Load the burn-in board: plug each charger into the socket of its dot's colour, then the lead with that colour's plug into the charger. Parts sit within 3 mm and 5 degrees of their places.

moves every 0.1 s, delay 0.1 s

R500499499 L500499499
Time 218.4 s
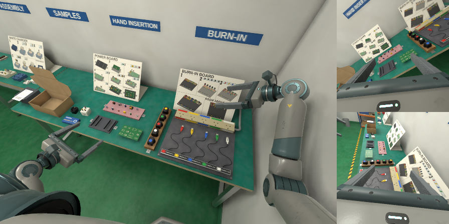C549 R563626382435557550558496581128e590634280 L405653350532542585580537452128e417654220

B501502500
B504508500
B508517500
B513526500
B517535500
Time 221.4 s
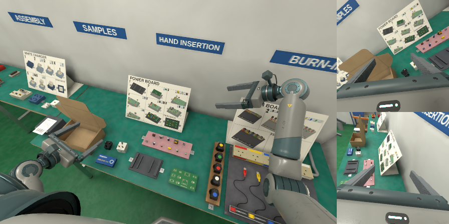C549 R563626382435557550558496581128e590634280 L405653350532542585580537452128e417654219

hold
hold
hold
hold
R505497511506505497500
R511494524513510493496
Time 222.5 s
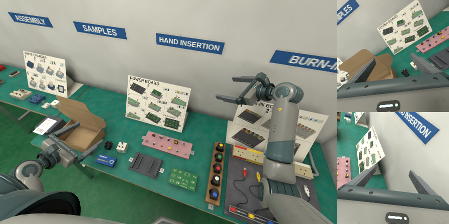C549 R569621398456547577571465562121e585638277 L405653350532542585580537452128e417654220

R517443527543519482497e468518484
R510432510545516484500
R504425494547513488496
R498421475548510494500
R495422458548506502496
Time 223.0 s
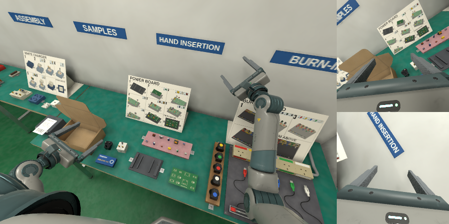C549 R576600409485501599567427511111e575645271 L405653350532542585580537452128e417654220

R499434441545501514500
R507451429539496525497
R520474427531491535500
R533491432523487540497e540506452
R543506443515485544500e529506456
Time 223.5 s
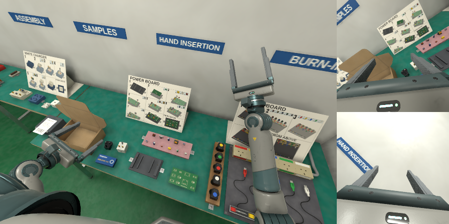C549 R576575388495445583579447470104e583651255 L405653350532542585580537452128e417654220

R550515453510484546497e515508459
R555523463505484547500e503509462
R558528470503484547500e491511466
R557532476501484547500e481511470
R554534481500484547496e471513476
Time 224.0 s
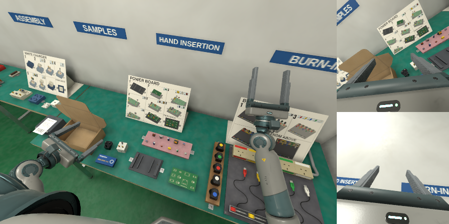C549 R595581370516438576599508486098e589654239 L405653350532542585580537452128e417654220

R546533486500485544500e462512484
R539530489500485541500e474508487
R532528492501485540500e500502486
R529528494501484541500e525496482
R526531497500484544495
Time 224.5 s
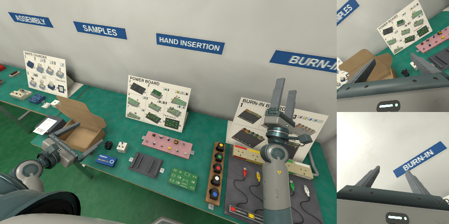C549 R613594364532453582577563507094e580658231 L405653350532542585580537452128e417654220

R522534500499483545500
R516536502498483546500
R510539505496483546500
R504540507494484546496
R499542509492485546500
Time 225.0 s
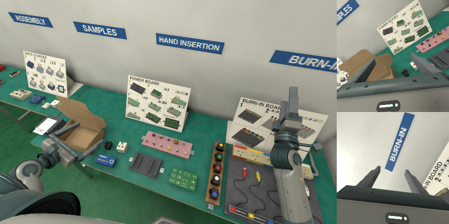C549 R622608364535474590522596518089e596653224 L405653350532542585580537452128e417654220

R494543508490486546500
R490544507489487546500
R486545505487488546496
R481545504486489546500
R477544503484490546500
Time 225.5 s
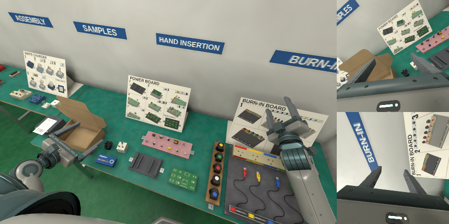C549 R620625368522505597457590505081e611646221 L405653350532542585580537452128e417654220

R473543502483491546500
R469541501481493546495
R466538500480494545500
R462537499478495544500
R459534498477495543500
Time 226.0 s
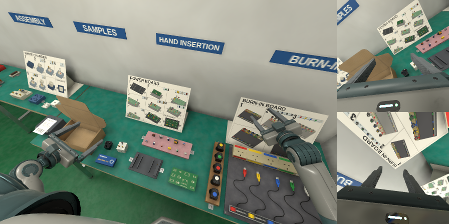C549 R609643370498535594412545482076e622638224 L405653350532542585580537452128e417654220

R454533498475496542495
R450531499473497541500
R445532500470497539496
R441533500467497536500
R437535499463497530496
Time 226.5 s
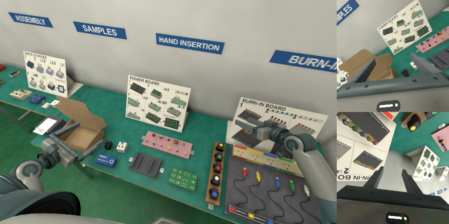C549 R591657370467555577406481473067e624635235 L405653350532542585580537452128e417654220

R436538498458497523500
R440540496455497514497
R450542494453498504500
R468538491454501492496
R490531491456504481500
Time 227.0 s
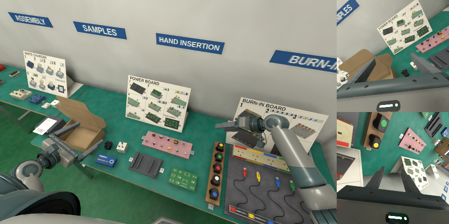C549 R567673369445574538419442495060e615633260 L405653350532542585580537452128e417654220

R510522491460506473500
R527513492464508468500
R533506493470508468496
R533500495476507471500
R526498496483505478500
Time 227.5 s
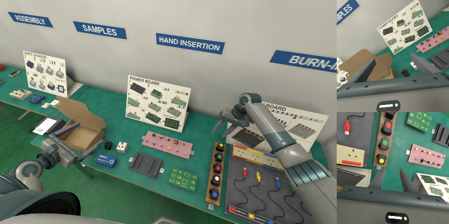C549 R569683366475596493406477526052e604620287 L405653350532542585580537452128e417654219

R516497497491503487500
hold
hold
hold
hold
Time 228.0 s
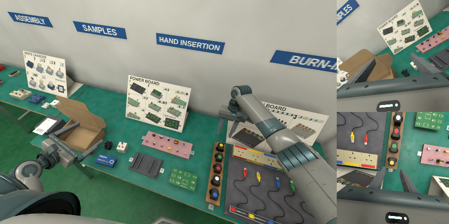C549 R576683365493598479406500533052e599614296 L405653350532542585580537452128e417654219

hold
hold
hold
R499499498
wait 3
R501512495
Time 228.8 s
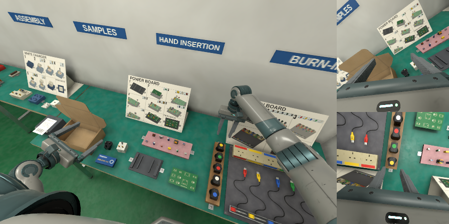C549 R576683365493598479405500533052e599614296 L405653350532542585580537452128e417654219

R502525492
R503539489
R503544490
R502542492
R501537494
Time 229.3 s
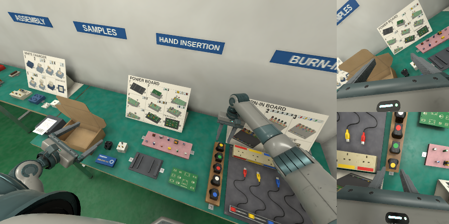C549 R576695362493597479405500533052e597617294 L405653350532542585580537452128e417654219

R500524497
hold
hold
hold
hold
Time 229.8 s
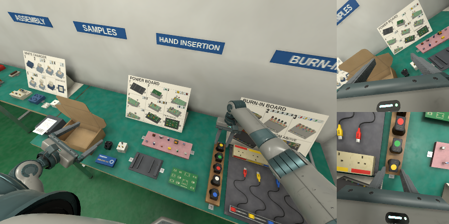C549 R576703361493598479405500533052e594620293 L405653350532542585580537452128e417654219

hold
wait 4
R501499499500500500460
R501499499500500500460
R501499499500500500465
hold
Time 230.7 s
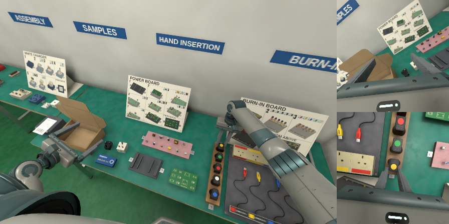C549 R577703362493598479405500533032e594620293 L405653350532542585580537452128e417654219

R500491499
R500479499
R504467497501493499500
R511463494504480499500
R519468490507466498500
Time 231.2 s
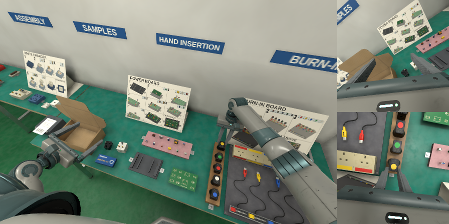C549 R577697361494598480404500529032e597619292 L405653350532542585580537452128e417654219

R525479487509455497500
R527489485509449497500
R528495485510446497500e543493473
R527496486510446497500e545490470
R526496486510446497500
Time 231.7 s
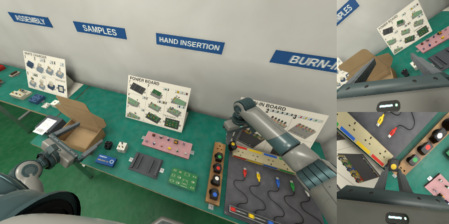C549 R587690357507600494406505466032e612618284 L405653350532542585580537452128e417654220

R526496486509446497500
R525497486508445496500
R525497486506445496500
R525497485505445495500
R525496485503445494500
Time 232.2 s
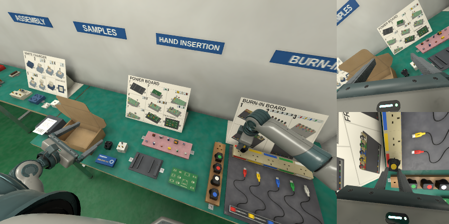C549 R597689352510599513456516412032e629613270 L405653350532542585580537452128e417654220

R525496483501445493500
R525496483499445492500
R525497482498445491500
R525497482497445490500
R525497482496445489500
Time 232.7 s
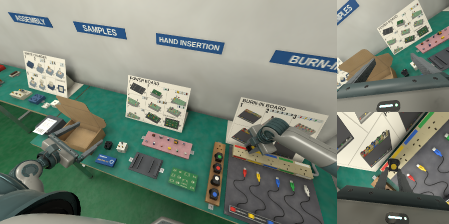C549 R607688346507598520531517407032e641604260 L405653350532542585580537452128e417654220

R525497482496446489500
R525498483496446489500
R522505484497452491500
R518514487498462493500
R512518490499475495500
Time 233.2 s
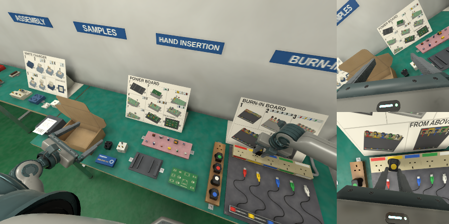C549 R617689339507598520587504452032e648595254 L405653350532542585580537452128e417654220

R506513495
R502506498500494498500
hold
hold
hold
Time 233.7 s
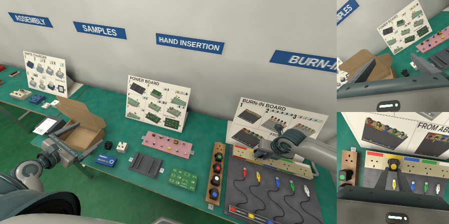C549 R620693337507598521594500467032e649595252 L405653350532542585580537452128e417654220

R499499499
hold
R498499499
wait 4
R499500499
R498501498
hold
R499502498
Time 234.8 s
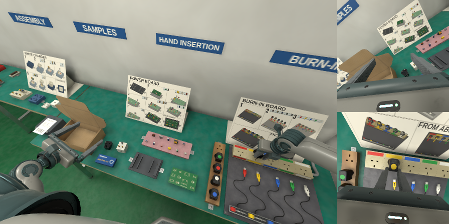C549 R619693337507598521594500467032e649595253 L405653350532542585580537452128e417654220

R499504499
R499507499
R499510499
R499512499501500499500
R499513499
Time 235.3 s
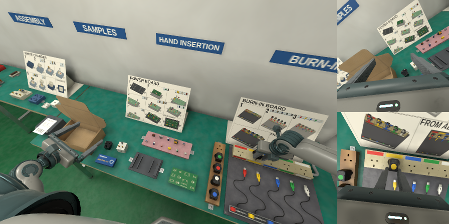C549 R619696337507598521594500467032e648596253 L405653350532542585580537452128e417654220

R499515499
R499516499
R499517499
R500515499
R500512499
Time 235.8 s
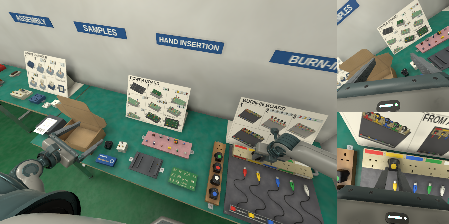C548 R619700338508597522594500467032e648599254 L405653350532542585580537452128e417654221

R500503499
R500497499
R499495499
hold
hold
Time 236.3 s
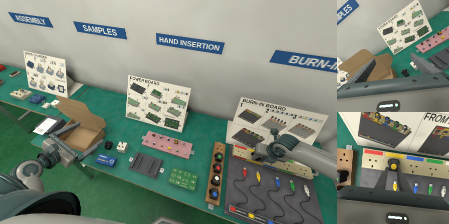C549 R619700337508597521594500467032e647599253 L405653350532542585580537452128e417654220

hold
hold
hold
R499497499500500500521
hold
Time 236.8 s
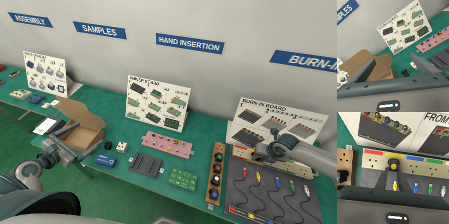C549 R619700337507598521594500467032e647599253 L405653350532542585580537452128e417654220

hold
R499499498
R498488495
R492476491501500499500e508487494
R476471490506500498500
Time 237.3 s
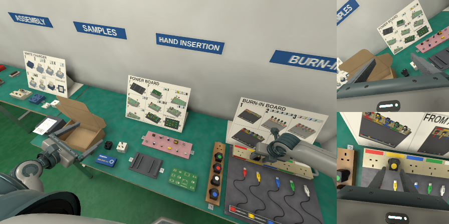C549 R618698336507598521594500467053e647598253 L405653350532542585580537452128e417654220

R458474491511500496500
R441484495515500495500
R433491499517500494500
R429497502519500494500
R428499503519500494500
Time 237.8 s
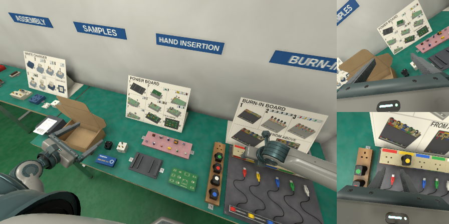C549 R600691334513592536594499467053e647600251 L405653350532542585580537452128e417654220

R428500503520500494500
R429499502519500494500
R438499501517500494500
R449498501514500495500
R468498501509500497500
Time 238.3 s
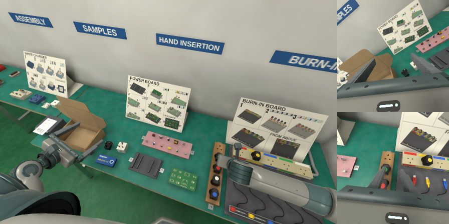C549 R573691336521579558594500467053e633618256 L405653350532542585580537452128e417654220

R483499500
hold
hold
hold
hold
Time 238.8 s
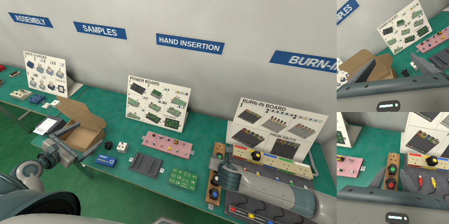C549 R567691336522575562594500467053e627624258 L405653350532542585580537452128e417654220

hold
hold
R501499499
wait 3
R501511501
R502523503501500500500
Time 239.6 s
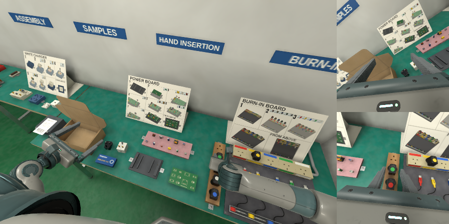C549 R567691336522575563594500467053e627624257 L405653350532542585580537452128e417654220

R502533504
R502533504
R501524502500499500500
hold
hold
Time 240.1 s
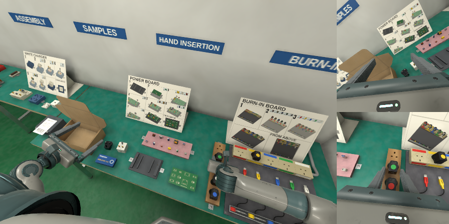C549 R568702338522574563595500467053e624627256 L405653350532542585580537452128e417654220

hold
hold
R501499499500500500460
R500499499500500500460
R500499499500500500467
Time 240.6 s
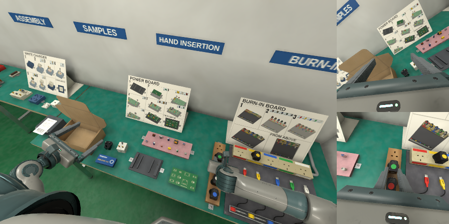C549 R568703338522575563595500468032e624628256 L405653350532542585580537452128e417654220

R500500500
R500498500
R500487500
R501474500
R507459499
R516454497
R535462495
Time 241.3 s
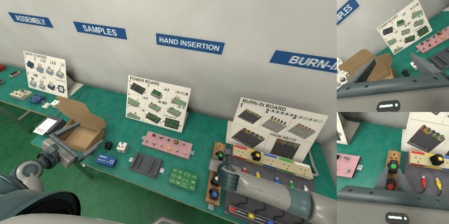C549 R568696338521575563595500468032e627625257 L405653350532542585580537452128e417654220

R553475492
R565487490
R570492489
R571493490
R571493490
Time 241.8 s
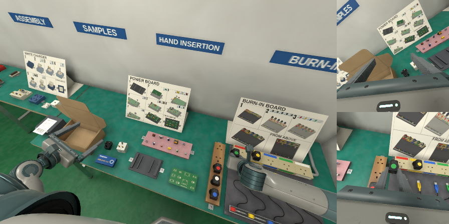C549 R588686335521575563595500468032e641613247 L405653350532542585580537452128e417654220

R571493489500501500500
R571493489
R571493489
R571493489
R571492489
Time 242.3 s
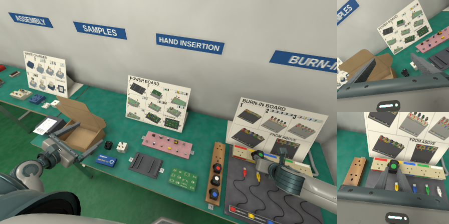C549 R617684331522575563594500467032e653597232 L405653350532542585580537452128e417654220

R571492489
R570493490
R567496490
R558507491
R545519493
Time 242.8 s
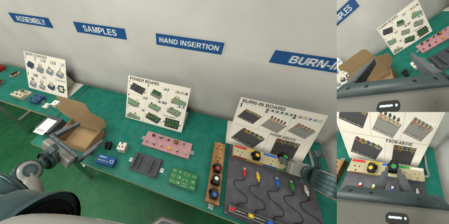C549 R645682327522575563594500467032e659584221 L405653350532542585580537452128e417654220

R528528495
R513530497
R504521498e497511507
hold
R499503499
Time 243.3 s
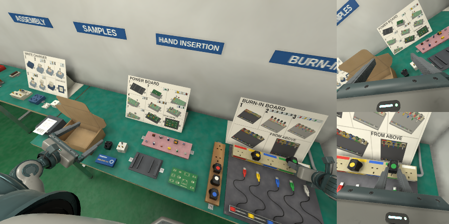C549 R657692326522575563595500467032e658586220 L405653350532542585580537452128e417654220

hold
hold
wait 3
R498497500
hold
hold
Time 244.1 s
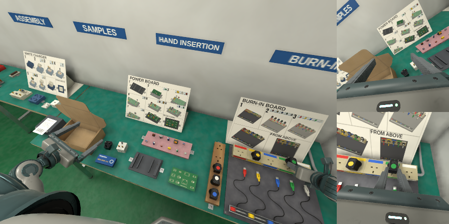C549 R657692326522575563594500467032e658586221 L405653350532542585580537452128e417654220

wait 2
R499499499
R498500498
R498501498
R498502498
R499504499501500500500
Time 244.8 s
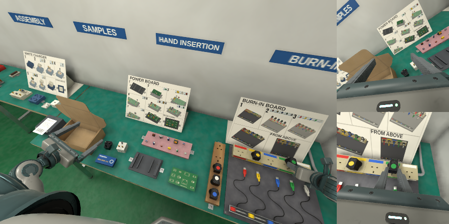C549 R657692325522575563594500467032e658586221 L405653350532542585580537452128e417654220

R499507499
R499510499502500500500
R499512498
R498513498
R499515498
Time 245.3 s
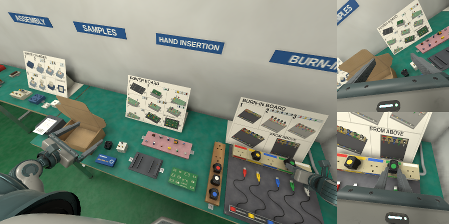C548 R657696325522573564594501467031e658589221 L405653350532542585580537452128e417654220

R499516499
R499517499
R499515499499500500500
hold
R499503499
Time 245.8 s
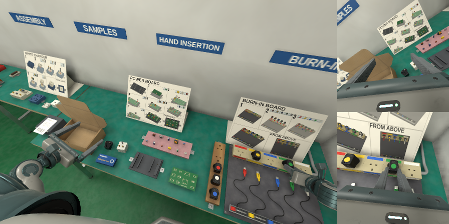C548 R658699326523572566595500467031e657593222 L405653351532542585580537452128e418654221

R499497499
R499495499
hold
hold
hold
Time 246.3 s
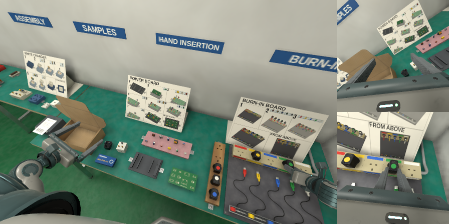C549 R657699325522574564595500467031e656592221 L405653350532542585580537452128e416654220

hold
hold
R499496500501500500521
R499497500
hold
R498499497
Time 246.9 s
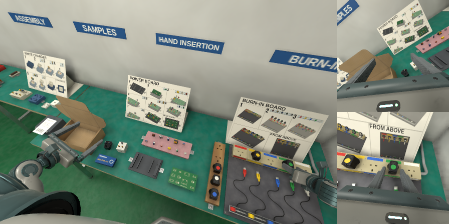C549 R657698325522573564595500467052e657591221 L405653350532542585580537452128e417654220

R497489495
R493477491
R477471489
R459473489
R443482492499500500500
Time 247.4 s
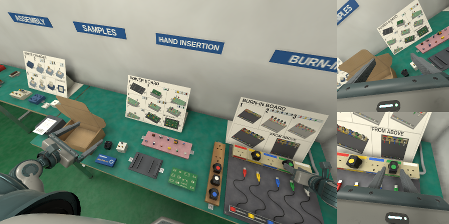C549 R655693323522573564594500467052e658588218 L405653350532542585580537452128e416654220

R435490495
R430497498
R429500499
R429501499
R429500498499500500500
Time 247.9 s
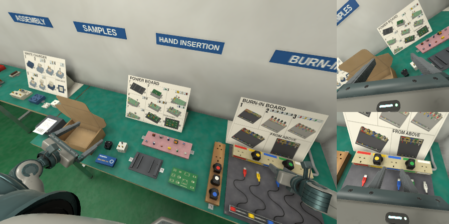C549 R630689321522574564594500467052e656592221 L405653350532542585580537452128e417654220

R429500498e482533527
R429500498e479535529
R429500499
R429501499499500501500
R429501498
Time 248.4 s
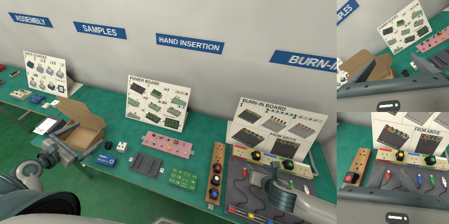C549 R602690321522575563594500467052e649606231 L405653350532542585580537452128e417654220

R430500498
R430501497
R432500498499500500500
R440500499
R452500499
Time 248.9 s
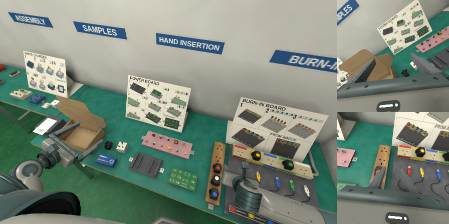C549 R574690320521575562595500467052e635623242 L405653350532542585580537452128e417654220

R469500498
hold
hold
hold
hold
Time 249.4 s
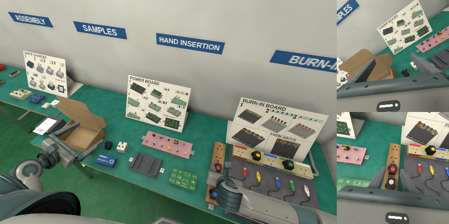C549 R562691320521576562594500467052e626630248 L405653350532542585580537452128e417654220

R500499500
hold
hold
R501500499
R501500499
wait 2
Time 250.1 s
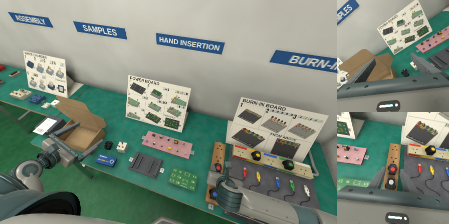C549 R562691320521576562594500467052e626630248 L405653350532542585580537452128e417654220

R501511501
R501522503
R502532504
R502532504
R501523502
R500512500
